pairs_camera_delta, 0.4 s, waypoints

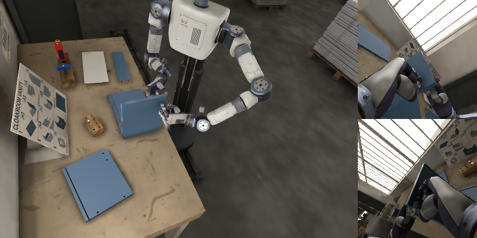R -96 -105 1089, 42 74 -52, -89 23 -38, 10, tips 17 29 106, 18 64 108, 7 44 67, -10 41 58, -22 40 53. L -81 -72 1090, -65 -68 34, 74 -44 51, 0, tips 21 -44 80, 17 -50 125, 6 -44 75, -10 -40 66, -23 -39 60. Base. Camera 1888, 16 -63 -76

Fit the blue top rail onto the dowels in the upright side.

R: position x=-8 y=-15 z=+11 grip=+1 thumb thumb_x=+0 thumb_y=+0 thumb_z=+0 index index_x=-1 index_y=+1 index_z=+0 middle middle_x=-1 middle_y=-1 middle_z=+6 ring ring_x=+0 ring_y=-1 ring_z=+5 little little_x=+1 little_y=-2 little_z=+4 | L: position x=+1 y=+0 z=+0 rotation rx=+0.0 ry=+0.0 rz=+0.0 thumb thumb_x=+0 thumb_y=+0 thumb_z=+0 index index_x=+0 index_y=+2 index_z=+0 middle middle_x=+0 middle_y=+0 middle_z=+0 ring ring_x=+0 ring_y=+0 ring_z=+0 little little_x=+0 little_y=+0 little_z=+0
